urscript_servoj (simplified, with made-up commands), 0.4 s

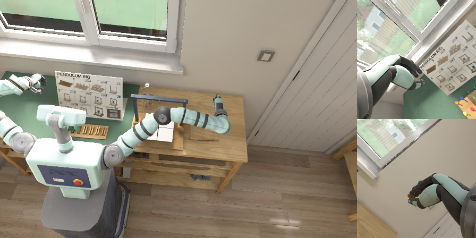R joints 144 71 103 61 -19 -120 -60, 415 -710 396, 69 1 -73, 72 6 69, 6, tips 12 28 104, 20 45 105, 6 49 105. L joints 121 84 -41 127 149 -135 123, 380 197 420, 17 0 -98, -98 0 -17, 15, tips 12 -25 104, 20 -53 105, 5 -53 105. Torso joints 165. Base. Camera -418 -492 1486, 54 -2 -84, 7 -99 7
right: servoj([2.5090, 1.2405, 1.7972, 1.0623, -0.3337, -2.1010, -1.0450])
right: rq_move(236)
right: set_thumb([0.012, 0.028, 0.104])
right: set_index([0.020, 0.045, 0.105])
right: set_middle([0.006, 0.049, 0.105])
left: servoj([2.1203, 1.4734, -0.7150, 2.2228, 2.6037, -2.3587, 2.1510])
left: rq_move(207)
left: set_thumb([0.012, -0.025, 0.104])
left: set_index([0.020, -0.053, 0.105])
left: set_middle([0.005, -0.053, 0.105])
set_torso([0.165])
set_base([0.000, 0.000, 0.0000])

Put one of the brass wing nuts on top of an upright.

right: servoj([2.5056, 1.2121, 1.8729, 0.9549, -0.4434, -2.2756, -0.9775])
right: rq_move(255)
right: set_thumb([0.014, 0.040, 0.100])
right: set_index([0.019, 0.040, 0.103])
right: set_middle([0.005, 0.042, 0.101])
left: rq_move(206)
left: set_thumb([0.012, -0.026, 0.104])
left: set_middle([0.005, -0.054, 0.105])
set_base([0.000, 0.000, 0.0001])
